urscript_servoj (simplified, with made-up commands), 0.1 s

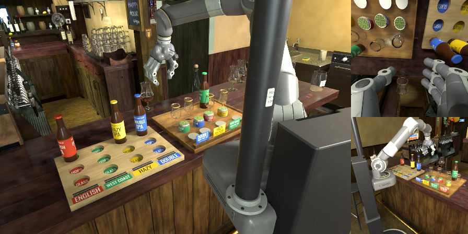R joints 27 43 66 83 -66 79 -89, 693 158 283, 20 8 -98, -31 95 1, 69, tips 0 -47 176, 30 44 178, 0 45 178, -30 44 178. Torso joints 988. Base. Camera -376 403 622, 85 -25 -46, -30 -95 -4
servoj([0.4790, 0.7418, 1.1451, 1.4536, -1.1479, 1.3866, -1.5589])
rq_move(140)
set_thumb([0.000, -0.047, 0.176])
set_index([0.030, 0.044, 0.178])
set_middle([0.000, 0.045, 0.178])
set_ring([-0.030, 0.044, 0.178])
set_torso([0.988])
set_base([0.000, 0.000, 0.0000])

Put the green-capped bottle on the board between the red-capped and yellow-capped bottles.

servoj([0.5210, 0.7563, 1.1193, 1.4100, -1.1624, 1.3965, -1.5706])
rq_move(141)
set_middle([0.000, 0.044, 0.178])
set_base([0.000, 0.000, 0.0004])
